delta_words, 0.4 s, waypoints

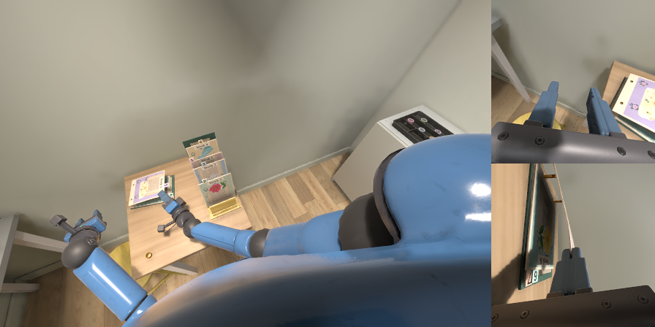R -371 756 339, -74 6 67, -15 -99 -8, 2. L -580 682 210, -57 56 60, 75 5 66, 42. Base. Camera 1620, 0 83 56, 100 0 0

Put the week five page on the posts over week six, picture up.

R left 1 down 3 away 2 close 2 L right 0 B500500500
